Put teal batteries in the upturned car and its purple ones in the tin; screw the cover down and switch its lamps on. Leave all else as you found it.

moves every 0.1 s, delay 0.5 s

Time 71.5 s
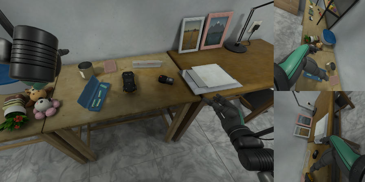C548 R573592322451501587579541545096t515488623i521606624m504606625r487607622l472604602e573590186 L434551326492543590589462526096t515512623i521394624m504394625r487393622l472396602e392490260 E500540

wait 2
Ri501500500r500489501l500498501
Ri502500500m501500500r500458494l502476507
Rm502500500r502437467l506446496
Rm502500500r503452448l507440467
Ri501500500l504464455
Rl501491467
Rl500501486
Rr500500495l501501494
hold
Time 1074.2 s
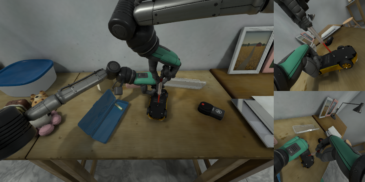C542 R517558331502600502593497537003t515538624i524556625m506557625r490543556l478542551e565499277 L522591345547588501412547499000t521456580i517450625m506456574r490460566l478462560e420560287 E505525

R501500498500445500500e551508479
R501500498500441500500
R502500499500440501500e548522478
R503500500500441501500
R502499501501444501500
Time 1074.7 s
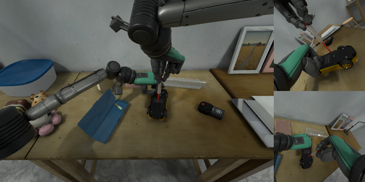C542 R517558331500600503562497579003t515538624i524556625m506557625r490543556l478542551e576498273 L522591344547588501412547499000t521456580i517450625m506456574r490460566l478462560e420560287 E505525

R502500501501448501500
R502500502501451501500
R501500502500451501500e500534511
R501500502500451500500e492538518
R501501502500449500500
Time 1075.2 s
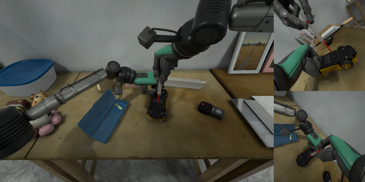C542 R518558330499600502466498594003t515539624i524556625m506557625r490543556l478542551e599506263 L522591345547588501412547499000t521456580i517450625m506456574r490460566l478462560e420560287 E505525

R501502502500449500500
R500500501500453500500
R499500500499460500500e469503521
R499500500499470500500
R500500501500478500500
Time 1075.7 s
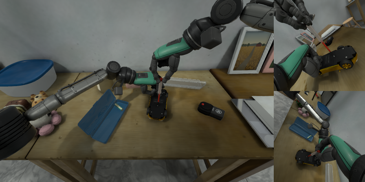C542 R519558331498600501406498535003t515539624i524556625m506557625r490543556l478542551e603521265 L522591345547588501412547499000t521456580i517450625m506456574r490460566l478462560e420560287 E505525

R500500501500488499500
R500500500500495499500 Li500497500
hold
hold
hold
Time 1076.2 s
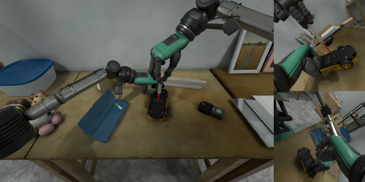C542 R519558331497600499405497468003t515539624i524556625m506557625r490543556l478542551e590527276 L522591344547588501412547499000t521456580i517450625m506456574r490460566l478462560e420560287 E505525

R500500500500500500500
R501500500500499500500
R501500499500498500500
Li499497500
hold
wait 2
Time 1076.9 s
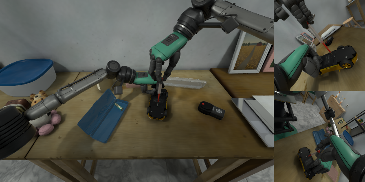C542 R519558331498600500408498460003t515539624i524556625m506557625r490543556l478542551e587527278 L522591344547588501412547499000t521456580i517450625m506456574r490460566l478462560e420560287 E505525

R501500500
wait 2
R500501500
hold
R500501500
R500501500
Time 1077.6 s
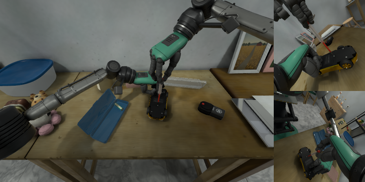C542 R519558331498600499409498459003t515539624i524556625m506557625r490543556l478542551e586527278 L522591344547588501412547499000t521456580i517450625m506456574r490460566l478462560e420560287 E505525

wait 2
R500501500
R500501500500501500500
R500501500500506500500
R500501500500512500500
R499501499500521500500e519498489
R499501499500528500500
R499501499500537500500
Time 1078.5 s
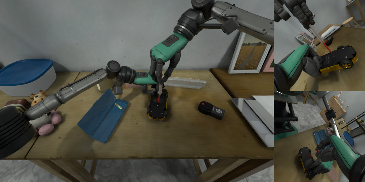C542 R519558331498600500409498459003t515539624i524556625m506557625r490543556l478542551e587527278 L522591344547588501412547499000t521456580i517450625m506456574r490460566l478462560e420560287 E505525

R499501499500543500500e529491477
R499501499500549501500
R498501499500553501500
R498501499500553501500
R498501500500553501500m500496499e502476492
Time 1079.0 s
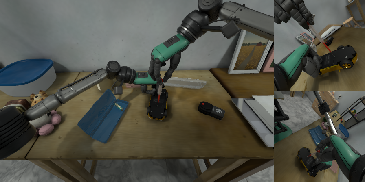C542 R519558330498600500401498484003t514539624i524556625m506557625r490543556l478542551e593527274 L522591344547588501412547499000t521456580i517450625m506456574r490460566l478462560e420560287 E505525

R498501500500553501500
R498501500500554500500
R498501501500555500500e474478515
R499501502500555500500
R499501501500555500500e459481522
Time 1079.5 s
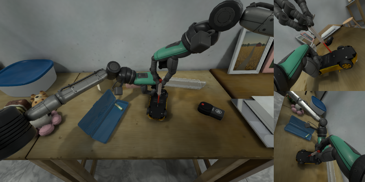C542 R518559330499600501422498563003t514539624i524555625m506557625r490543556l478542551e604521264 L522591345547588501412547499000t521456580i517450625m506456574r490460566l478462560e420561287 E505525

R499501501500555499500
R499501501500552499500e450487521
R499501501500549499500 Li499497500
R499501500500542499500e458487510
R499501500500535499500e461482504
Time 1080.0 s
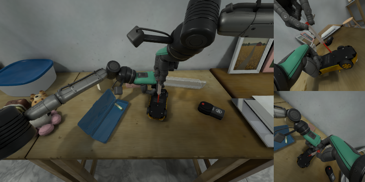C542 R518558331498600502504498600003t514539624i524556625m506557625r490543556l478542551e596509268 L522591345547588501412547499000t521456580i517450625m506456574r490460566l478462560e420560287 E505525

R500501500500527499500e471484500
R500501500499520500500
R500501501499511500500
hold
Rt503511497
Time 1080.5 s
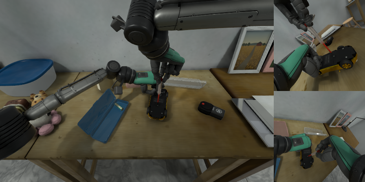C542 R517558331500600504578498562003t514539624i524555625m506557625r490543556l478542551e574503277 L522591344547588501412547499000t521456580i517450625m506456574r490460566l478462560e420560287 E505525

hold
hold
hold
hold
R499501499500500500500
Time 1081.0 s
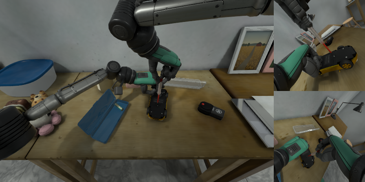C542 R517559331502600503593497536003t514539624i524556625m506557625r490543556l478542551e565500277 L522591345547588501412547499000t521456580i517450625m506456574r490460566l478462560e420560287 E505525

hold
R500500500
R500499500
R500498500499495500500
R499497500500489500500e507493495
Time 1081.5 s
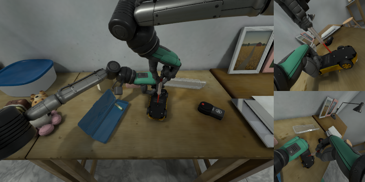C542 R517559331502600503593497536003t515539625i524556625m506557625r490543556l478542551e565500278 L522591345547588501412547499000t521456580i517450625m506456574r490460566l478462560e420560287 E505525

R500497500500480500500e513485489
R501498499500472500500
R502500498500462500500
R502501498500454501500
R502500498500447501500
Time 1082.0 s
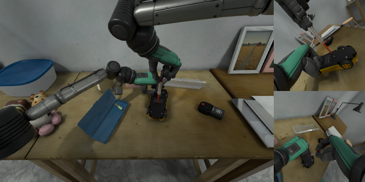C542 R517558331502600503593497538003t515539625i524556625m506557625r490543556l478542551e566500277 L522591344547588501412547499000t521456580i517450625m506456574r490460566l478462560e420560287 E505525

R502500498500443500500e554517479
R502500499501441500500
R502499500501442500500e544523478
R503499500501444501500
R503499501501448501500
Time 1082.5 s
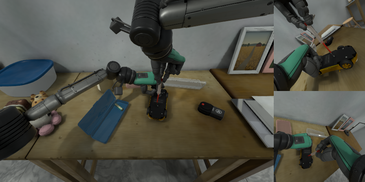C542 R517558331500600504560497580003t515539625i524556625m506557625r490543556l478542551e579497271 L522591345547588501412547499000t521456580i517450625m506456574r490460566l478462560e420560287 E505525

R503500502501450501500
R502500503501451500500e505532507
R501500502500451500500e496540516
R501501502499450500500
R501500502500449500500
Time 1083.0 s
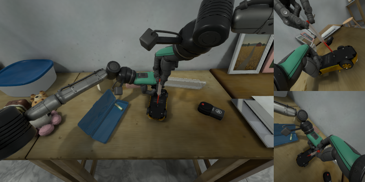C542 R518558330498600502465497594003t515539625i524556625m506557625r490543556l478542551e601507261 L522591345547588501412547499000t521456580i517450625m506456574r490460566l478462560e420560287 E505525

R500500501500451500500
R499500501500456500500
R499500501500465500500
R499500501500474499500 Li499496500
R500500500500483499500
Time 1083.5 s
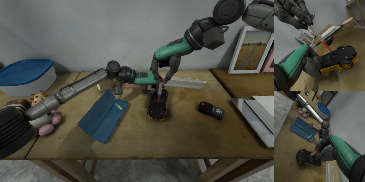C542 R519558330497600501406497535003t515539625i524556625m506557625r490543556l478542551e603523265 L522591345547588501412547499000t521456580i517450625m506456574r490460566l478462560e420560287 E505525

R500500500500491499500
hold
hold
hold
R499500501
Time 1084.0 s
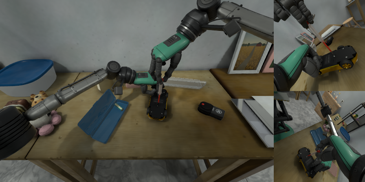C542 R519558331497600500406497467003t515539625i524556625m506557625r490543556l478542551e589528276 L522591345547588501412547499000t521456580i517450625m506456574r490460566l478462560e420560287 E505525

R499500502
R499500502
hold
hold
hold
R500500501
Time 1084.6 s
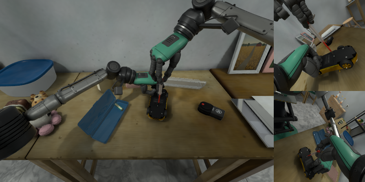C542 R519558331498600500408498460003t515539625i524556625m506557625r490543556l478542551e587528278 L522591345547588501412547499000t521456580i517449625m506456574r490460566l478462560e420560287 E505525

hold
hold
hold
R500501500
hold
R500502500 Li499497500
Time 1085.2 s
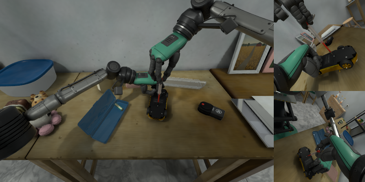C542 R519558332498600500408498460003t515539625i524556625m506557625r490543556l478542551e586528278 L522591345547588501412547499000t521456580i517449625m506456574r490460566l478462560e420560287 E505525

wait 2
R496501500500500497500
R492501499500501494500t501511496m500495498
R492501499500503494500
R496501500500504497500
R500501500500503500500
R503501501500502502500
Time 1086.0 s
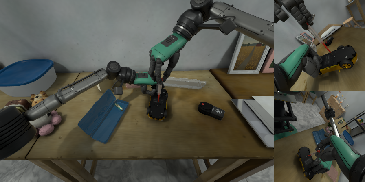C542 R519559332498600500408498460003t515539625i524556625m506557625r490543556l478542551e586528278 L522591345547588501412547499000t521456580i517450625m506456574r490460566l478462560e420560287 E505525

R510501501500501507500
R516501502500499512500e518509492
R514502501499495510500e510507495
R506501501500491505500
R500501500500492501500
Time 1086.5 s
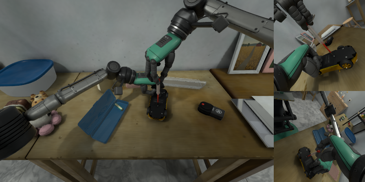C542 R517559331504600500407504464003t515539624i524556625m507557625r490543556l478542551e584527279 L522591345547588501412547499000t521456580i517450625m506456574r490460566l478462560e420560287 E505525

R498501500500496499500 Li499497500
R491501500500499493500
R484501500501501488500
R486501499501505490500
R494501499501509495500 Li499496500
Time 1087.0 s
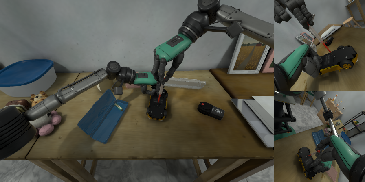C542 R521559332491600499409492459003t515539624i524556625m507557625r490543556l478542551e588530277 L522591345547588501412547499000t521456580i517450625m506456574r490460566l478462560e420560287 E505525

R500501500501508499500
R503501500500504501500
R509501501500501507500
R516501502499499512500
R514501502499495510500
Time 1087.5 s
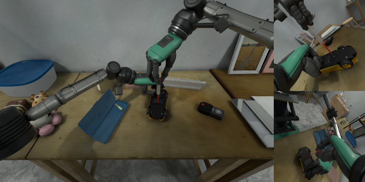C542 R517559332503600500409502458003t515539624i524556625m507557625r490543556l478542551e583527279 L522591345547588501412547499000t521456580i517450625m506456574r490460566l478462560e421561287 E505525

R507501501500491505500
R500501500500492501500e495498503
R498501500500496499500
R491501500500499493500
R485501499501501488500
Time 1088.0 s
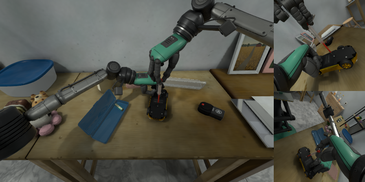C542 R519559332496600500407496464003t515539624i524556625m507557625r490543556l478542551e588529277 L522591345547588501412547499000t521456580i517449625m506456574r490460566l478462560e421561287 E505525

R486501499501503490500
R494501500501504496500
R504501501500503502500
R509501501500502506500
R508501501
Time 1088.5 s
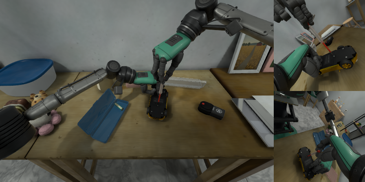C542 R520558331495600499410495456003t515539624i524556625m507557625r490543556l478542551e586528278 L522591344547588501412547499000t521456580i517450625m506456574r490460566l478462560e420560287 E505525

hold
hold
hold
hold
R497501500500500498500
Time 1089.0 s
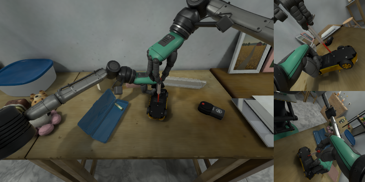C542 R518558331500600500408500460003t515539624i524556625m507557625r490543556l478542551e585527278 L522591344547588501412547499000t521456580i517450625m506456574r490460566l478462560e420560287 E505525

R494501500500501496500t502511496i499494498m499494497
R493501500500504496500
R495501500500507497500
R498501500501504498500
R501501500500500500500 Li500497500
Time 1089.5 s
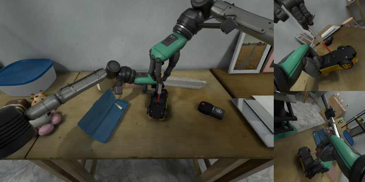C542 R519558331498600500408498460003t515539624i524556625m507557625r490543556l478542551e586528278 L522591344547588501412547499000t521456580i517450625m506456574r490460566l478462560e420560287 E505525

R509501501500498507500
R516501502499499512500e518509490
R515501501499501510500
Li499497500
R500501500500494501500 Li499497500
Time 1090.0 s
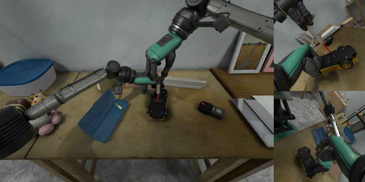C542 R517558331504600500406504466002t515539624i524556625m506556625r490543556l478542551e585526278 L522591344547588501412547499000t521456580i517450625m506456574r490460566l478462560e420560287 E505525

R499501501501488500500
hold
R499501500500497499500 Li499497500
R492501500500501493500
R485501499501501488500
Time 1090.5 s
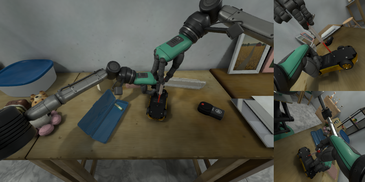C542 R521559332492600499407492465002t515539624i524556625m506556625r490543556l478542551e590529276 L522591345547588501412547499000t521456580i517450625m506456574r490460566l478462560e420560287 E505525

R486501499501500490500 Li499496500
R493501500
R500501501500502499500
R502501500500505500500
R505501500500504503500
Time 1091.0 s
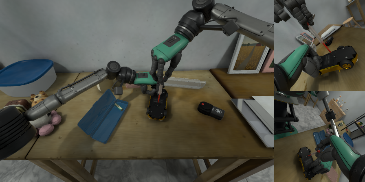C542 R519559332497600499410497456002t515539624i524556625m506556625r490543556l478542551e586529278 L522591345547588501412547499000t521456580i517450625m506456574r490460566l478462560e420560287 E505525

R508501501500502506500
R508501501500501505500
hold
hold
hold
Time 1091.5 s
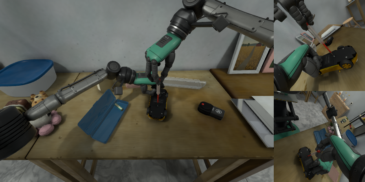C542 R517559331503600499409503459002t515539624i524556625m506556625r490543556l478542551e583527280 L522591345547588501412547499000t521456580i517450625m506456574r490460566l478462560e420560287 E505525

hold
R497501501500500498500
R494501500500501496500
R493501500500504495500
R495501500501507497500
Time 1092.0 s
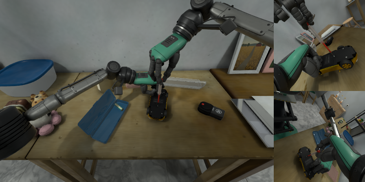C542 R519559331498600500408498460002t515539624i524556625m506556625r490543556l478542551e586528278 L522591345547588501412547499000t521456580i517450625m506456574r490460566l478462560e420560287 E505525

R498501500501504498500t501510497i498493498m500496499
R502501500500499501500e501497500
R509501501499497507500
R517501502499499512500
R515501501499501510500
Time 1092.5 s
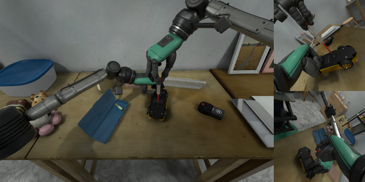C542 R517559331503600500407503463002t515539624i524556625m506556625r490543556l478542551e585527279 L522591345547588501412547499000t521456580i517449625m506456574r490460566l478462560e420560287 E505525

hold
R500501500500496501500
R499501501501490500500
hold
R499501501500498499500
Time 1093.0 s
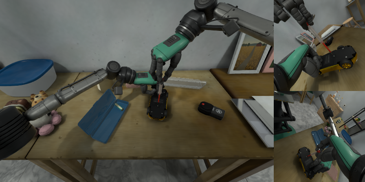C542 R520559332493600499407494464003t515538624i524555626m506556625r490543556l478542551e588528277 L522591345547588501412547499000t521456580i517449625m506456574r490460566l478462560e420560287 E505525

R492501500500502493500
R484501499501501488500
R486501499501499489500
R493501500
R500501500500501499500
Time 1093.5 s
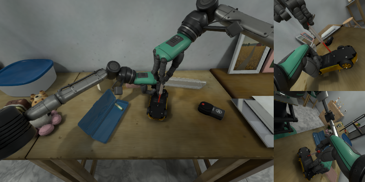C542 R521559332492600499410492456003t515538624i524555626m506556625r490543556l478542551e587530277 L522591345547588501412547499000t521456580i517449625m506456574r490460566l478462560e420560287 E505525

R502501500500504501500
R506501501500504504500
R509501501500503506500
R507501501500501505500
hold
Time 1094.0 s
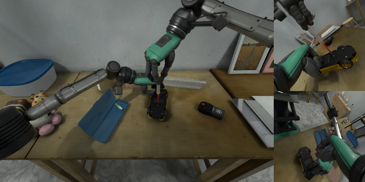C542 R517558331504600500410504456003t515538624i524555626m506556625r490543556l478542551e582526280 L522591345547588501412547499000t521456580i517449625m506456574r490460566l478462560e420560287 E505525

hold
R497501500500500497500
R495501500500501495500e495492502
R494501500500505495500 Li500497500
R496501500501507497500
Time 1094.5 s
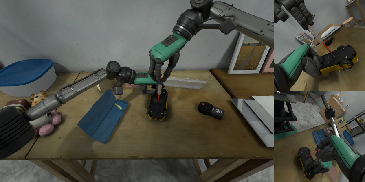C542 R519558332498600500408498460003t515538624i524555626m506556625r490543556l478542551e586528278 L522591345547588501412547499000t521456580i517450625m506456574r490460566l478462560e420560287 E505525

R498501500501504499500
R501501500500498501500
R509501501499497506500 Li499497500
R516501502499499512500 Li499497500
R515501501499502510500
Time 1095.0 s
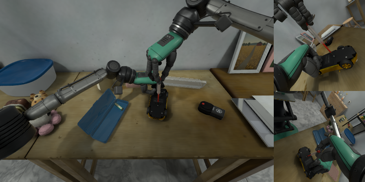C542 R517558331503600500407503464003t515538624i524555626m506556625r490543556l478542551e585526279 L522591344547588501412547499000t521456580i517450625m506456574r490460566l478462560e420560287 E505525

hold
R500501500500495501500
R499501501501489500500
hold
R499501500500499499500
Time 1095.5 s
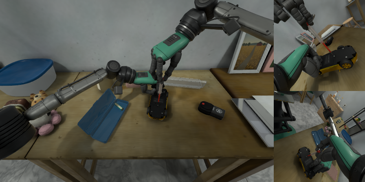C542 R520558332493600499407494464003t515538624i524555626m506556625r490543556l478542551e588528277 L522591344547588501412547499000t521456580i517450625m506456574r490460566l478462560e420560287 E505525

R492501500500502493500 Li499497500
R484501499501501488500
R485501499501499490500 Li499496500
R493501500500498495500e491492503
R500501501500501499500
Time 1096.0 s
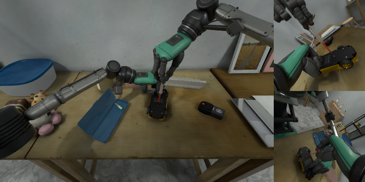C542 R521558331492600499411492456003t515538624i524555626m506556625r490543556l478542551e587529277 L522591344547588501412547499000t521456580i517450625m506456574r490460566l478462560e420560287 E505525

R502501500500505500500
R506501500500505503500
R509501501500502506500
hold
R503501501500500503500
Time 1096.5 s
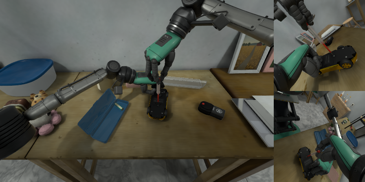C542 R516558331504600500410503456003t515538624i524555626m506556625r490543556l478542551e582526280 L522591344547588501412547499000t521456580i517449625m506456574r490460566l478462560e420560287 E505525

hold
hold
hold
R501500500
R500499500
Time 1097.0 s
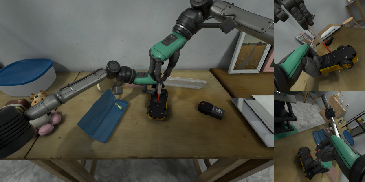C542 R519558331498600500408498460003t515538624i524555626m506556625r490543556l478542551e586527278 L522591344547588501412547499000t521456580i517450625m506456574r490460566l478462560e420560287 E505525

hold
R500498500
hold
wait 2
R500500500500499500500
R499500499
